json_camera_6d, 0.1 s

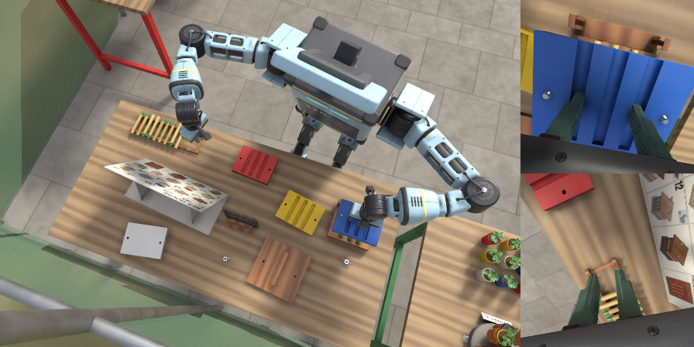R -245 -145 1461, 3 33 94, -53 81 -26, 20. L 375 180 1383, 1 34 94, 93 33 -13, 56. Base. Camera 1540, -3 -33 -94
{"right": {"position": [-0.245, -0.145, 1.461], "rotation": [0.849, 0.490, -0.200, -0.528, 0.807, -0.264], "gripper": 0.020}, "left": {"position": [0.375, 0.180, 1.383], "rotation": [0.358, -0.879, 0.316, 0.934, 0.333, -0.130], "gripper": 0.056}, "base": [0.000, 0.000, 0.000]}

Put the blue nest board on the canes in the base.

{"right": {"position": [-0.245, -0.144, 1.461], "rotation": [0.849, 0.490, -0.200, -0.528, 0.807, -0.264], "gripper": 0.020}, "left": {"position": [0.376, 0.187, 1.402], "rotation": [0.358, -0.879, 0.315, 0.934, 0.333, -0.131], "gripper": 0.046}, "base": [0.000, 0.000, 0.000]}
